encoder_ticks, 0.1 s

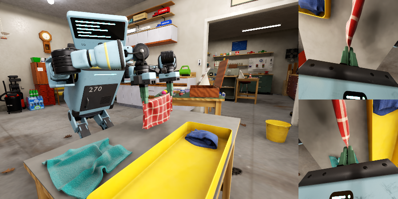R joints 130 16 -87 69 89 -93 -42, 633 -86 181, 9 1 -100, 99 10 9, 2. L joints 123 27 -75 83 81 -101 -31, 610 153 183, 11 1 -99, -99 -9 -11, 2. Torso joints 295. Base. Camera 1068 -535 302, -66 73 -18, 74 67 -2
3525,2231,1059,2839,3065,992,1569,2,3443,2358,1192,2990,2973,903,1697,2,295,0,0,2048

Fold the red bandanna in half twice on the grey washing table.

3525,2235,1060,2841,3064,992,1567,2,3442,2362,1193,2993,2973,903,1696,0,295,0,0,2048
